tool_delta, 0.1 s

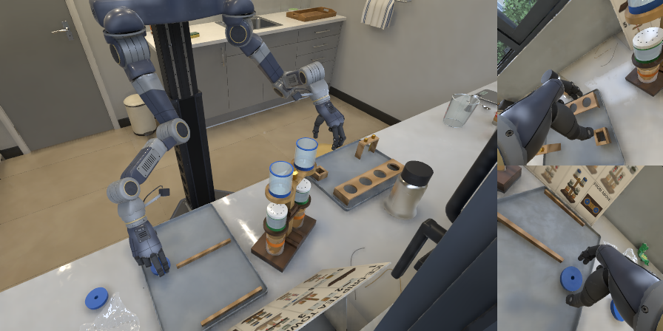R -284 749 456, 0 100 0, 54 0 -84, 78, tips 15 0 124, 24 93 125, 6 93 125, -10 40 66, -21 39 60. L 270 567 814, 0 100 0, -64 0 77, 72, tips 15 -3 124, 24 -90 125, 7 -90 125, -10 -40 66, -22 -40 59. Base. Camera 800, -1 64 77, 100 1 0

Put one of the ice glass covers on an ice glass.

R500501518500500500485t500510500i500490500m500492500r500500499l501500500 L500500500500500500499t500500500i500500500m500500500r500500500l500500500 B500500500
